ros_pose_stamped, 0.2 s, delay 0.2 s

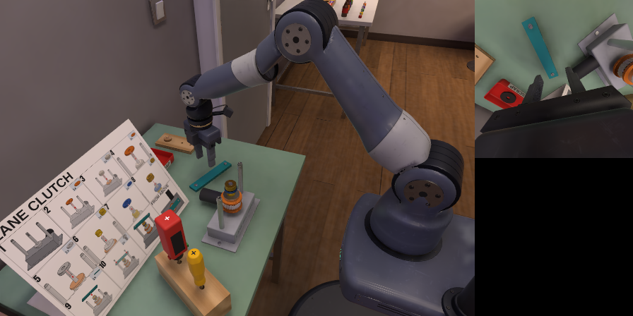R 608 -72 909, -2 0 -100, -92 39 2, 48. Base. Camera 204 578 1533, 32 -70 -64, -92 -40 -3
pose: {position: {x: 0.6081, y: -0.0718, z: 0.9086}, orientation: {x: 0.550, y: -0.835, z: -0.006, w: 0.006}}
gripper: {position: 0.0476}
base: {forward: 0.0000, left: 0.0000, turn_left: 0.000}

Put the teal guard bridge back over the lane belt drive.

pose: {position: {x: 0.6252, y: -0.0851, z: 0.8910}, orientation: {x: 0.583, y: -0.812, z: -0.006, w: 0.006}}
base: {forward: -0.0001, left: 0.0000, turn_left: 0.000}
